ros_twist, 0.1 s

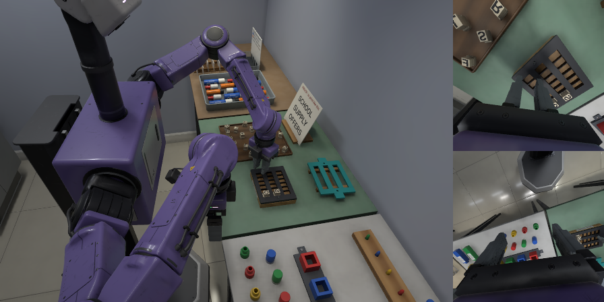R 298 -199 236, 0 0 -100, 0 100 0, 94. L 462 120 68, 0 0 -100, 68 -73 0, 27. Base. Camera 307 -588 819, 3 73 -69, 100 -3 1

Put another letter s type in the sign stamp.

right_twist: {linear: {x: 0.000, y: 0.000, z: 0.000}, angular: {x: 0.00, y: 0.00, z: 0.00}}
right_gripper: {position: 0.094}
left_twist: {linear: {x: -0.022, y: 0.161, z: -0.003}, angular: {x: 0.05, y: -0.05, z: -1.71}}
left_gripper: {position: 0.027}
cmd_vel: {linear: {x: 0.000, y: 0.000}, angular: {z: 0.00}}
